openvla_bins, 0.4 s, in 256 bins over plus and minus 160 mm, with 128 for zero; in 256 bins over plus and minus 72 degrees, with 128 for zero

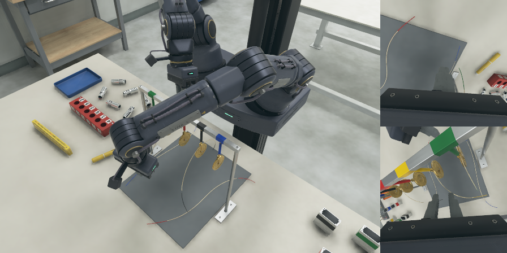R -19 -60 829, 4 93 37, -44 -32 84, 20. L -145 131 816, -3 48 88, -87 -45 21, 0. Base. Camera 1654, 0 -70 -72

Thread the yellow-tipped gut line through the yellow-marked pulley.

133 136 137 131 147 136 46 124 139 133 127 128 128 84 128 128 128
